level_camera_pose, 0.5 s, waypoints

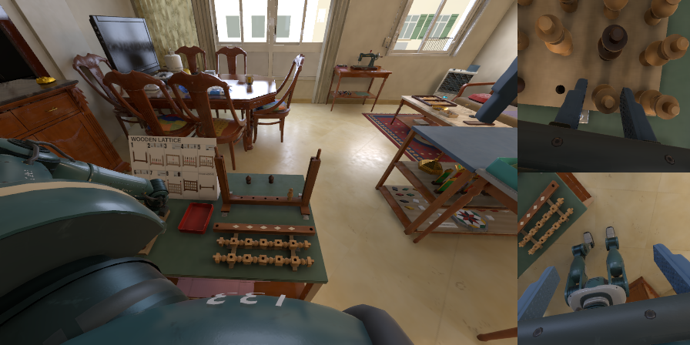R 305 70 156, 0 100 0, 86 0 -51, 110. L -437 615 418, -42 90 5, 13 1 99, 38. Base. Head 31 41. Camera 660, 0 65 76, 100 0 0
R576518289500600500586500449110 L391654354458590505513501599038 B500500500 E500500

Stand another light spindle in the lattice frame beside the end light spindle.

L391654354458590505513501599015
